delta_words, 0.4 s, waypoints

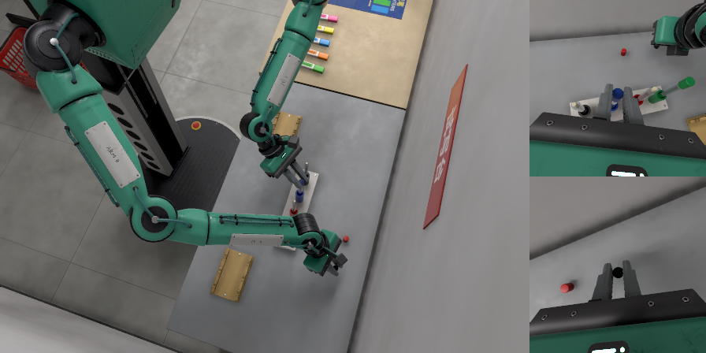R 145 1238 244, 44 85 -28, -52 -1 -86, 16. L 50 1132 466, 56 70 -45, -62 0 -78, 16. Base. Camera 2142, -4 92 39, 100 4 0

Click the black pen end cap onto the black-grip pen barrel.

R left 35 up 69 away 12 tipnear 2 ccw 7 tipright 3 close 16 L up 2 away 1 tipaway 1 tipleft 1 close 16 B500500500
